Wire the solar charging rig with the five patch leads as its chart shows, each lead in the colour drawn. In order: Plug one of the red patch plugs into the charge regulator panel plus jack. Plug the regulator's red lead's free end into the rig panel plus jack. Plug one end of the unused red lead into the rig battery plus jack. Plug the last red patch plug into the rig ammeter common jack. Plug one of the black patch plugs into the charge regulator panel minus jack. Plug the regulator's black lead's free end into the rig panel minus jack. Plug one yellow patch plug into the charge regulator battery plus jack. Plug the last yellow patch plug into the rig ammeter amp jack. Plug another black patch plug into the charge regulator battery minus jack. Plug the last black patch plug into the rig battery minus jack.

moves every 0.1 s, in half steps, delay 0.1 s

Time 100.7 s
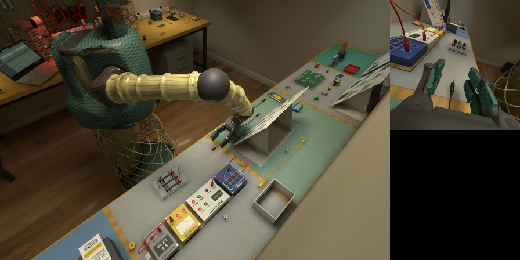C546 R526703425429534438434500575054e514597396

hold
R496508501500500500492
R491522503500500500478
R487536501
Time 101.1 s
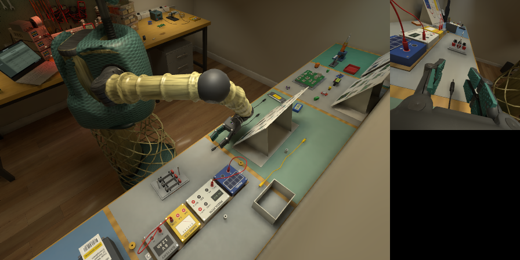C546 R525704426429534438434500575046e514598396

R486544502
R490540501
R496530501
R499516501
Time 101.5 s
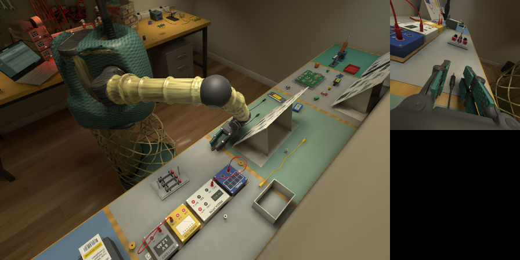C546 R523713426429534438434500575032e515603397

R499508501
hold
R499510501501500499490
R497510500501500499490
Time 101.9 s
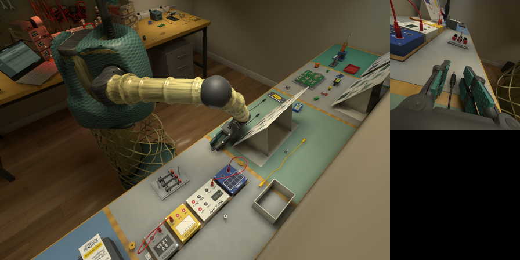C546 R523713426429533438434500575032e516605398

R497510500501500499490
R500510497501500499476
hold
R499508499503500497500
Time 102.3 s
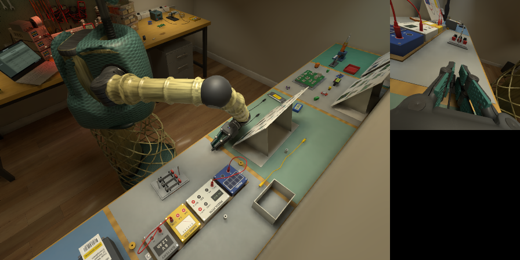C546 R523713426429533438434500575011e516605398

hold
hold
R494486497504500493500
R487460495509500486500e471446467
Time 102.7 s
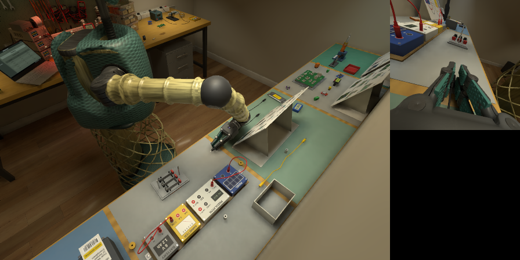C546 R523713426429534438434500575011e516605398

R472438488519500485500e451426442
R458434482530500485500
R451446477534498487500
R450460473536498488500
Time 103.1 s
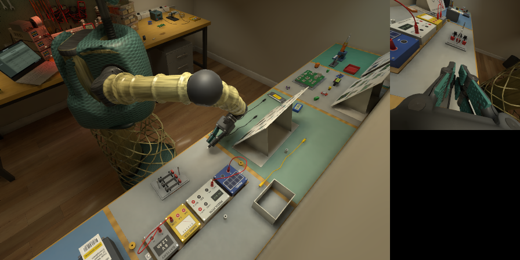C546 R516701423435552445433495574011e506591385

R449468469534498487500
R449470469532500484500
R444470464527504480500e381494389
R442470459522508477500e366502387
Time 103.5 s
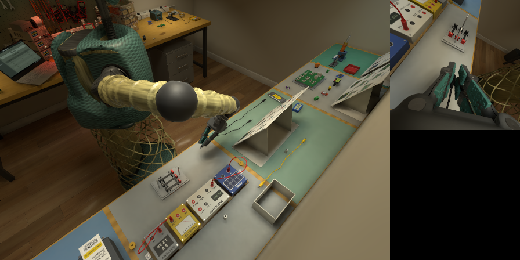C546 R505694416443571459431485571011e485584361

R447470456515516472500
R455468458506522472500
R463470461501526475500
R470474462498528477500
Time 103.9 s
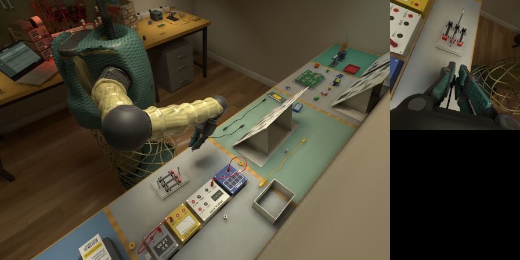C546 R494687406455585474438491578011e456586338

R474476461496530479500
R477476461496530479500
R478476463496532479500
R481474460495532480500
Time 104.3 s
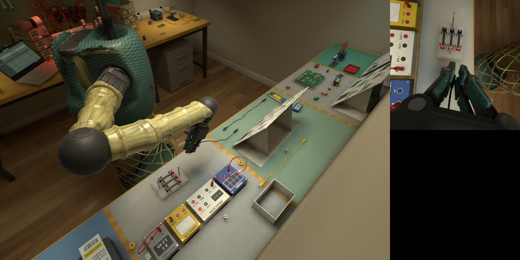C546 R489682397465592482457501590011e432592326

R484476457496532482500
R487478457496532482500
R490480457496532482500
R494484456496532482500
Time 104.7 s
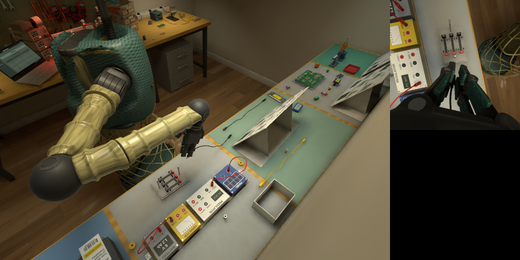C546 R485677387476596488481508598011e410608318

R500488456495532480500
R505492456495532480500
R510496458494532479500
R515502461494530479500e465562503
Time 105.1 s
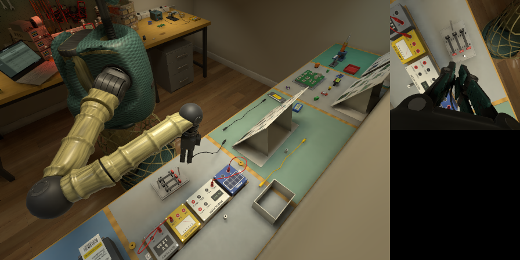C546 R486675377488599490507510599011e395629315

R524510464492530477500e470542503
R528516465491530479500e477528502
R531522468491530476500e479520504
R533528471491528476500e480518502
